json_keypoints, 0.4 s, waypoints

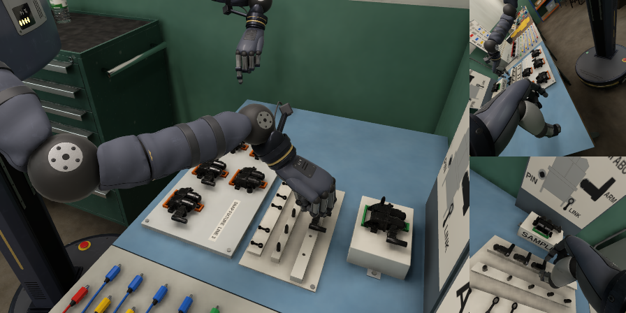R 691 -233 51, 12 4 -99, 87 -49 9, 12, tips 15 28 124, 15 66 126, 6 44 74, -10 40 66, -21 39 60. L 570 296 121, 0 0 -100, 35 94 0, 45, tips 15 -6 124, 15 -88 126, 6 -44 74, -10 -40 66, -22 -39 60. Base. Camera 533 -740 552, 0 81 -59, 100 -1 -2
{"right": {"points": [676.4, -238.0, 170.0, 676.9, -225.7, 49.6, 704.6, -241.2, 52.3], "thumb": [15.0, 27.7, 124.1], "index": [15.0, 65.5, 125.6], "middle": [6.5, 43.7, 74.3], "ring": [-9.8, 40.1, 65.9], "little": [-21.5, 38.8, 59.7]}, "left": {"points": [569.4, 296.5, 240.9, 581.3, 326.5, 120.8, 558.5, 265.9, 120.9], "thumb": [15.2, -5.8, 124.4], "index": [15.0, -87.7, 125.6], "middle": [6.2, -43.5, 74.0], "ring": [-9.7, -40.2, 66.0], "little": [-21.7, -39.0, 59.6]}, "base": [0.0, 0.0, 0.000]}

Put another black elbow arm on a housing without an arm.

{"right": {"points": [686.8, -231.2, 138.6, 687.1, -218.9, 18.2, 715.1, -234.7, 21.0], "thumb": [15.2, 28.5, 124.2], "index": [14.6, 66.0, 125.5], "middle": [6.5, 43.9, 73.8], "ring": [-9.8, 40.3, 65.5], "little": [-21.3, 38.8, 59.7]}, "left": {"points": [569.6, 296.4, 240.7, 581.6, 326.6, 120.7, 558.6, 265.7, 120.7], "thumb": [15.2, -5.5, 124.4], "index": [15.0, -88.1, 125.6], "middle": [6.2, -43.2, 73.3], "ring": [-9.8, -40.1, 65.9], "little": [-21.5, -39.1, 59.7]}}
